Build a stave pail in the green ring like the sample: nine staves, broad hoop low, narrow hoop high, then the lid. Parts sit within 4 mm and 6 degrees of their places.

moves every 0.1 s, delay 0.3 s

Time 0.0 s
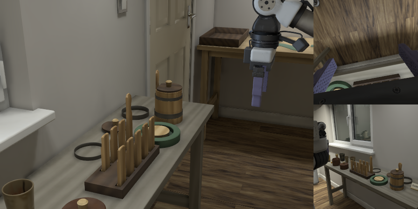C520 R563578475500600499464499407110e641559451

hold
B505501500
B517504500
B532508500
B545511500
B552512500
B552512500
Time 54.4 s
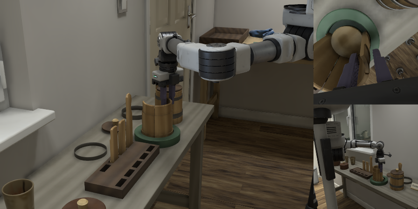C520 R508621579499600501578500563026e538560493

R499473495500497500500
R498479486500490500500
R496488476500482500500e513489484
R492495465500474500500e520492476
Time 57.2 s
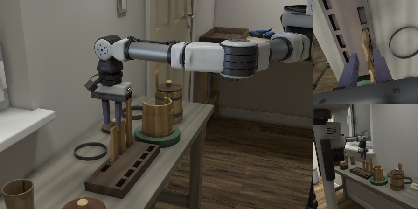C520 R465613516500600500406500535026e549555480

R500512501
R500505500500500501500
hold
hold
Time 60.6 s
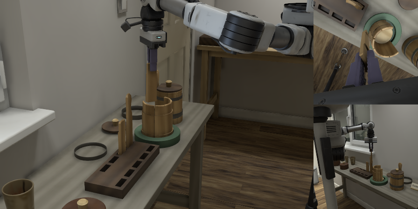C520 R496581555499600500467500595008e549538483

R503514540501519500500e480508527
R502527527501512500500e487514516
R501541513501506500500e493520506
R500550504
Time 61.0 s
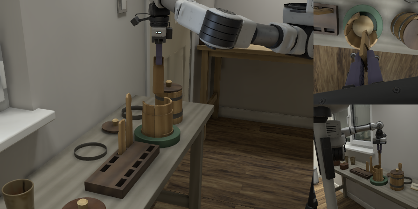C520 R500582577499600500507501600008e538538496

R500553500
R500549500e499524499
R500536500
R500522500
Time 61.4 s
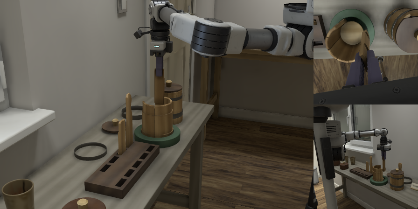C520 R500598584499600500518500598008e534546500

R500510500
hold
hold
R500500499
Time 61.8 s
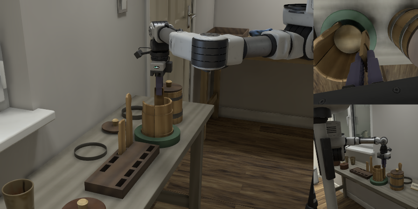C520 R500614584499600501518500598008e533555500

hold
R501501499500501500500
R501501498
R501502497500502500500
R501503497
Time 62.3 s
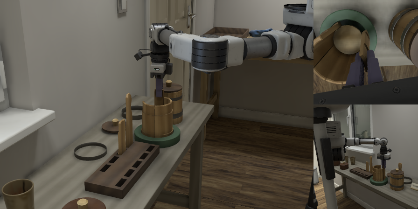C520 R500615584499600501518500598008e534555500

R501505498
R500507499
R500509500
R500510500
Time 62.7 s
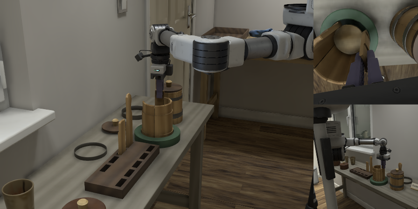C520 R501615583499600501520500598008e534556499

R500509501
R500507500500500500518
R500504500
hold
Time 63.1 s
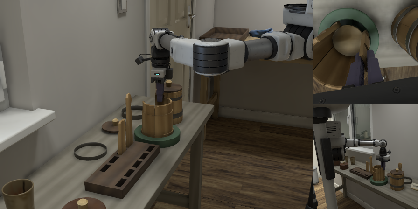C520 R501619583499600501520500598008e534558498

hold
hold
hold
hold
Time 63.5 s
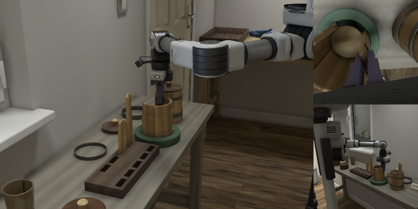C520 R501621583499600501520500598008e534559499

hold
R500494500
R500485500
R499472498
R497461495500497500500e502475498
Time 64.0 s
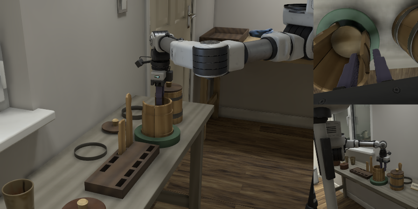C520 R501621583499600501520500598026e534559499

R492454487499490500500
R487452477499482500500
R481461465500474499500
R476474457500469499500e515485481
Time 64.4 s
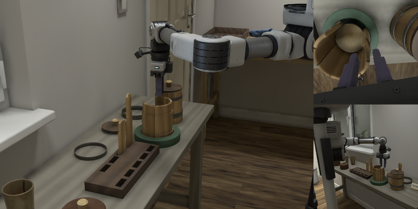C520 R500610582499600501519499598026e535553498

R473487454500466499500e516489480
R473495453500465500500e514494483
R473500453499465500500e513498485
R473500453499465500500e511498488
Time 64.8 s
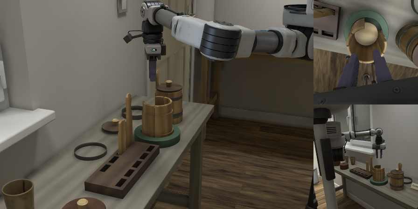C520 R493594569500600500484500599026e540545492

R473500454500465500500e509500490
R474501454500465500500e508498492
R477503460500470500500
R481505468499476500500
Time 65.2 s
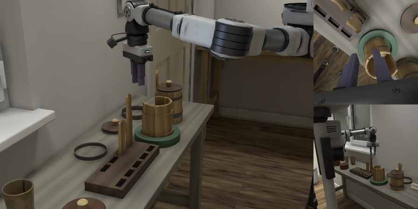C520 R481592549500600500437500578026e545543485

R488515480499485500500
R494527490500492500500
R498538496e502517496
R500541499e500516498
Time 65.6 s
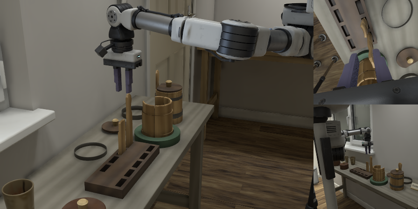C520 R472593532500600500409500543026e547543483

R500532501e500513499
R500520501e499511500
R500509500
hold
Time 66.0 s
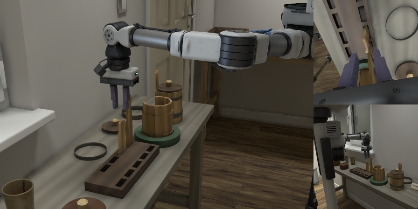C520 R470608529501600500407500536026e547550482

R500500500
hold
hold
R500503500499499501500
R500507500
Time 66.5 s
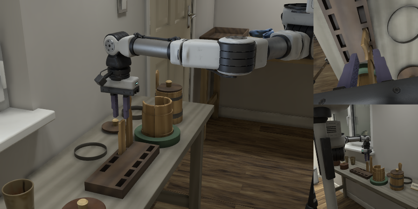C520 R470613529500600500407500536026e547553482

R500512500
R500515500
R500513500
R500509500
hold
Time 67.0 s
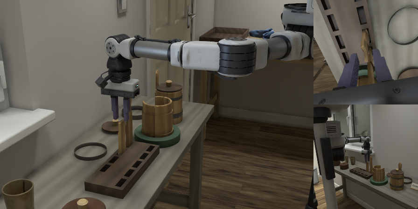C520 R470616529499600500406499535026e547554482

hold
R500500500500499500474
hold
hold
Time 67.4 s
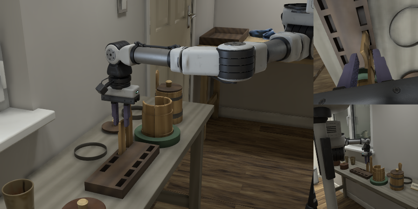C520 R470620529499600500406500535026e547557482

hold
hold
hold
hold
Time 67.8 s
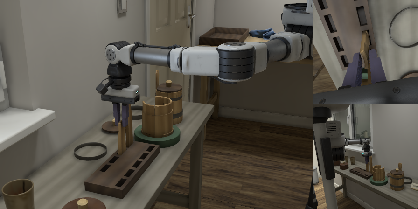C520 R470620529499600500406500534008e547557482

hold
R500494500
R500486500
R500474500e502484499
R500464499e501479500
R500455499e501476501
